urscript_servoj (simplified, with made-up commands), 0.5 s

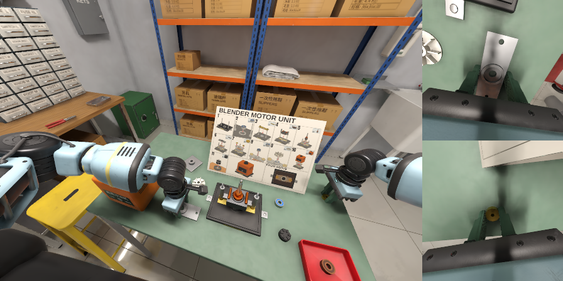R joints 113 50 -111 80 93 -67 -62, 557 -375 817, 1 1 -100, 100 3 1, 24. L joints 107 42 -106 118 74 -75 -17, 403 172 813, 0 0 -100, -99 11 0, 48. Torso joints 425. Base. Head 12 40. Camera 187 17 1344, 75 15 -64, 20 -98 0
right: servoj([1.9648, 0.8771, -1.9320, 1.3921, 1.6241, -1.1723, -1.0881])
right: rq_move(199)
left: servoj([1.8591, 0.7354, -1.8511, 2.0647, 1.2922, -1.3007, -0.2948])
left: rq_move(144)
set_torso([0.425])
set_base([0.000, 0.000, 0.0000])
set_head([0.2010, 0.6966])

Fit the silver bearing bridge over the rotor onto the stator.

right: servoj([1.9618, 0.8758, -1.9326, 1.3894, 1.6243, -1.1704, -1.0893])
right: rq_move(255)
left: servoj([1.9800, 0.7488, -1.7598, 2.1255, 1.4516, -1.4119, -0.2899])
left: rq_move(168)
